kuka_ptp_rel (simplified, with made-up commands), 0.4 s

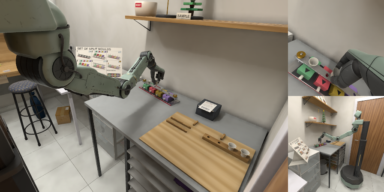R joints -18 52 60 -16 -76 24, 856 217 101, 4 -1 -100, 99 -12 4, 7, tips 20 39 149, 21 76 150, 9 54 75, -13 51 68. Torso joints 594. Base. Camera -47 -487 594, 65 59 -48, 69 -72 3

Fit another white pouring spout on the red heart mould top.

PTP_REL {A1 -0.97, A2 1.25, A3 -3.89, A4 -0.82, A5 2.26, A6 1.67}
GRIP(0.0)
